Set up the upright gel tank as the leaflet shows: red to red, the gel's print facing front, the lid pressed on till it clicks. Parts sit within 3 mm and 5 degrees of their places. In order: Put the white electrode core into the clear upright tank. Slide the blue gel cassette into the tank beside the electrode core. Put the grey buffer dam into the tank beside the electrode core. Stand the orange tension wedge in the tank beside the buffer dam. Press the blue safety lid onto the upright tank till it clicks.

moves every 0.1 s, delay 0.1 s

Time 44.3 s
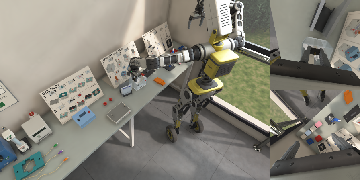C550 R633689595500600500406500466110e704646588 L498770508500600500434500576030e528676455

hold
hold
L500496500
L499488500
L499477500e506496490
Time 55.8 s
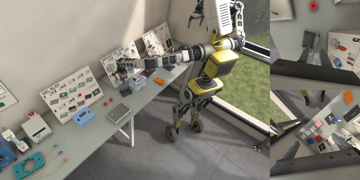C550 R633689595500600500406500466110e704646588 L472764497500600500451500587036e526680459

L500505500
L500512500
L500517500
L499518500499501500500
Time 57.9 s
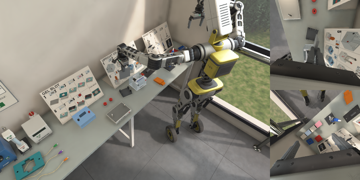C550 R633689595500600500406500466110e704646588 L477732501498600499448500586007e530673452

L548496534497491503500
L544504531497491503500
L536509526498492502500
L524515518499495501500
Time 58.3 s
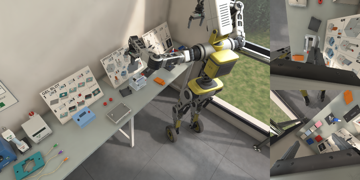C550 R633689595500600500406500466110e704646588 L496727515493600494437500578007e530672453

L514520509500498500500
L505522504
L501521501
L500513500
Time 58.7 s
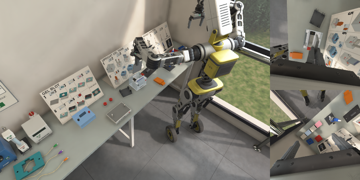C550 R633689595500600500406500466110e704646588 L503735520492599493434500575007e529674455

L500505500
hold
hold
hold
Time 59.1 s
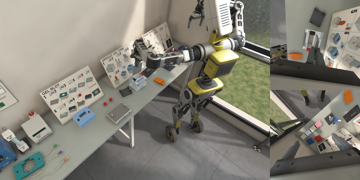C550 R633689595500600500406500466110e704646588 L503739520492599493434500575007e528674455

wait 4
L500505499500499500500
L499512499
L499517499
L500519500
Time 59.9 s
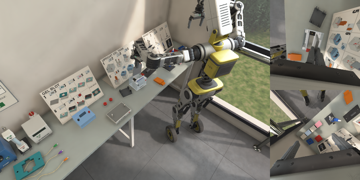C550 R633689595500600500406500466110e704646588 L503742520492599493433500574007e528674456

L501517500
L501514499
L501511500
L502509501
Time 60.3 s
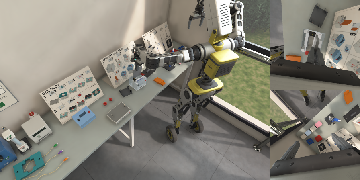C550 R633689595500600500406500466110e704646588 L503749519492599493433500575007e528675457

L501507501
L500507500
L499509499502500498500
L498511497503500496500
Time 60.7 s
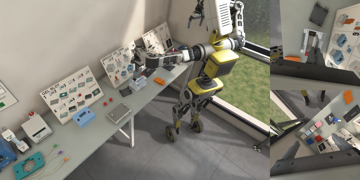C550 R633689595500600500406500466110e704646588 L503753520493600493433500575007e527676458

L497512496504500496500
L497515497504500497500
L498520498503500497500
L498524498
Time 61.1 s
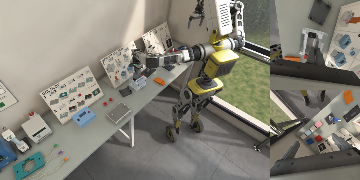C550 R633689595500600500406500466110e704646588 L502759518498600499433500575007e527675457

L499524499
L500523499500500500500
L500518499
L500512500
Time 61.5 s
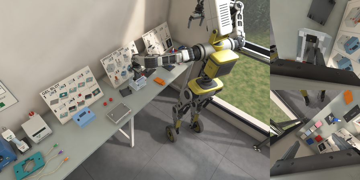C550 R633689595500600500406500466110e704646588 L502770518500600500433500575007e526678460

L500506500
hold
hold
L500501500500500500515
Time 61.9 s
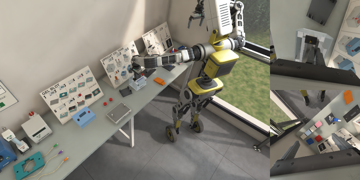C550 R633689595500600500406500466110e704646588 L502772518500600500433500575007e525680461

hold
hold
hold
L500498500
L500493500
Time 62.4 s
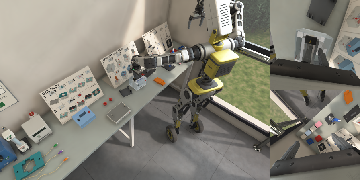C550 R633689595500600500406500466110e704646588 L502772518500600500433500575022e525680461

L500487500
L500477500
L502469500
L509471497
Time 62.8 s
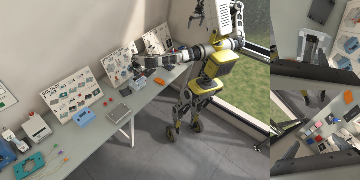C550 R633689595500600500406500466110e704646588 L502766518500600500433500575022e526677459

L518478494500500500540
L527483491500500500540e512486483
L531485490500500500527
L525489491
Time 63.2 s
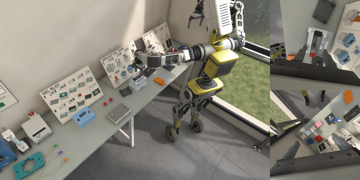C550 R633689595500600500406500466110e704646588 L509756515499600500433500575062e530671453

L516493495
L507497498500500499500
L502499500
hold
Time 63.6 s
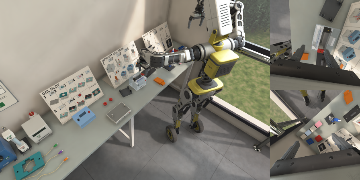C550 R633689595500600500406500466110e704646588 L517752513499600500433500574066e534667449

L500500500
hold
B498500497
B495500491
B491500484
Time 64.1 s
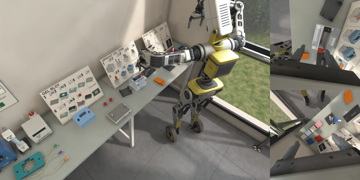C550 R634689595500600500406500467110e704646588 L517752513500600500434500575066e534667449

B488500477
B485500471
R501500500 L500500501 B482501465
B478501459
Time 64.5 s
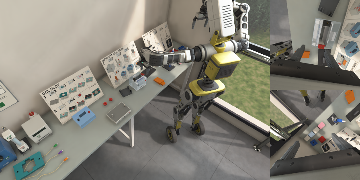C550 R643689591500600500403500474110e712646579 L521752518500600500440500580066e532667453

B475501453
B473501448
L501500500 B471502443
R500500500 B468502438
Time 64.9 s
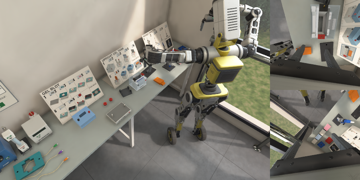C550 R660689580500600500401500489110e726646560 L528752526500600500452500588066e530667460

L500500500 B465502433
B463502430
B462503426
B461503423
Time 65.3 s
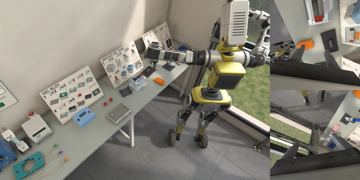C550 R681689561500600500400500510110e741646529 L541752536500600500471500596066e529667470

B459503421
B458503420
B457503418
L500500500 B457503416
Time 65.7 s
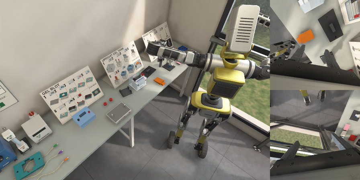C550 R700689533500600500406500533110e750646489 L558752543500600500495500600066e530668482

R500500500 B456504416
B456504416
B457503417
B458503419
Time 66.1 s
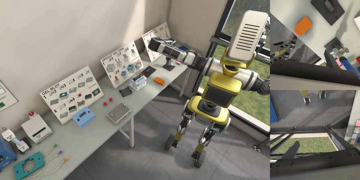C550 R712689500500600500417500556110e749646445 L577752546500600500521500598066e535668494

B459503420
B460503422
B461503425
B462502428
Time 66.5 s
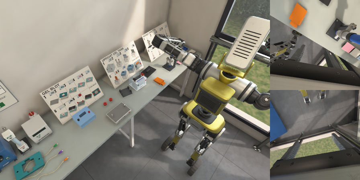C550 R715689468500600500434500575110e737646404 L596752545500600500544500590066e542668505

B465502432
B467502436
R500500501 B469502441
B471501445
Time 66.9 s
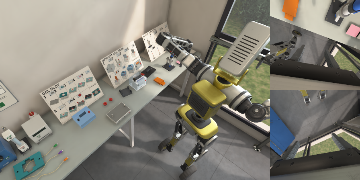C550 R712689440500600500450500587110e720646372 L611752540500600500561500579066e550668512

B474501451
B478501456
L499501501 B481501462
B483501468
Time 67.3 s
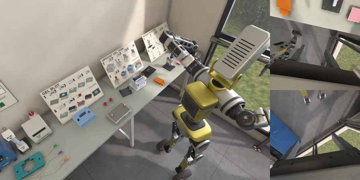C550 R706688421500600500463500593110e703646352 L620752535500600500572500569066e556668516

R500500501 B486500475
B490500481
B494500487
R501501501 L500500500
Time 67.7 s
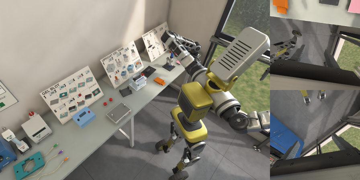C550 R702688412500600500470500595110e693646343 L624752532500600500577500564066e560667518

B494500504
B483500518
B469499533
R496498500 L496499500 B456498546
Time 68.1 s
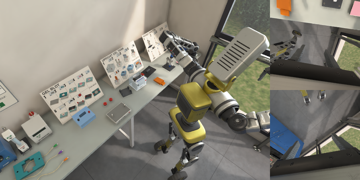C550 R698689414500600500467500595110e690646343 L616752531499600500575501566066e555667516

B446497554
R498499500 L498500500 B441497559
B442497560
B447497556
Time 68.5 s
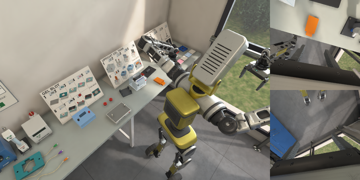C550 R671689421500600500452500588110e677646350 L571752523500600500563500578066e517667499

B455498548
B466499536
L502500500 B480499521
R503501501 L503500501
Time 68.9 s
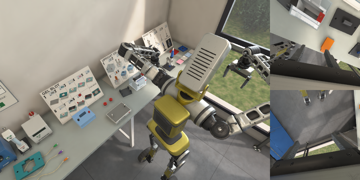C550 R650688424501600500441500581110e665646354 L537752511500600500552500585066e484667478

R504502500 L504500501
hold
hold
hold
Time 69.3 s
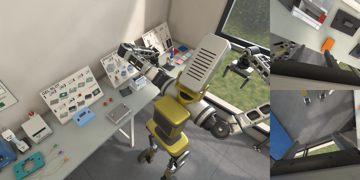C550 R650689424500600500441500580110e664646354 L538752511500600500552500585066e482667476

hold
hold
L503502501502501503500
L506505502504502506500
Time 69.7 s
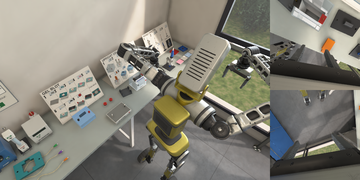C550 R650689424500600500440500580110e664646354 L538752511499600500552500585066e482667476

L512509503507504511500
L517512506510505517500
L522515508514506521500
L526517510518507524500
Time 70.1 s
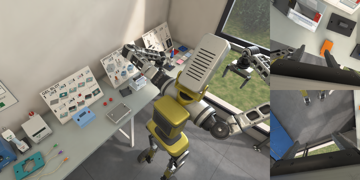C550 R650689424500600500440500580110e664646354 L543757513479597513557501582066e488675485

L529517511521508525500
L529515510521508524500e557566518
L523511507516506518500e548540510
L517508504511504512500e537512509
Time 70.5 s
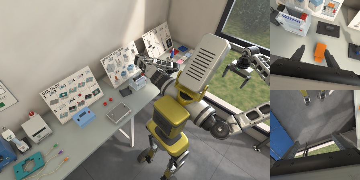C550 R650689424500600500440500580110e664646354 L556764517452577542566500575066e509704497

L512508503509504510500e534497510
L512507504509504509500e536491510
L512509505509503509500e536495507
L511516504508503509500e535505502
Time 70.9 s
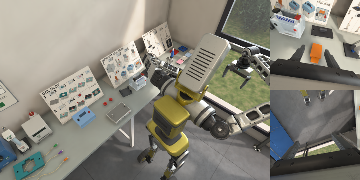C550 R650689424500600500440500580110e664646354 L562767519444561555570500571066e525706502

L509523503507503507500e529512498
L506525502505502504500e521514496
L503525500502501502500
L501524500
